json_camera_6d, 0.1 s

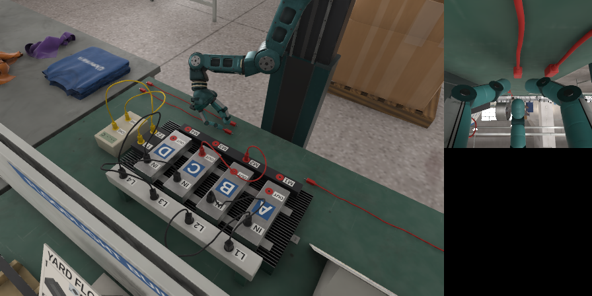R 7 -98 1071, 63 75 20, 75 -65 10, 24, tips 0 -20 153, 17 10 152, -17 10 152. Base. Camera 769, 3 -67 -74
{"arm": {"position": [0.007, -0.098, 1.071], "rotation": [-0.202, -0.084, 0.976, 0.751, -0.653, 0.099], "gripper": 0.024, "thumb": [0.000, -0.020, 0.153], "index": [0.017, 0.010, 0.152], "middle": [-0.017, 0.010, 0.152]}, "base": [0.000, 0.000, 0.000]}

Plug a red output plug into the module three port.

{"arm": {"position": [0.009, -0.094, 1.072], "rotation": [-0.203, -0.084, 0.976, 0.751, -0.653, 0.099], "gripper": 0.024, "thumb": [0.000, -0.020, 0.153], "index": [0.017, 0.010, 0.153], "middle": [-0.018, 0.010, 0.153]}, "base": [0.000, 0.000, 0.000]}
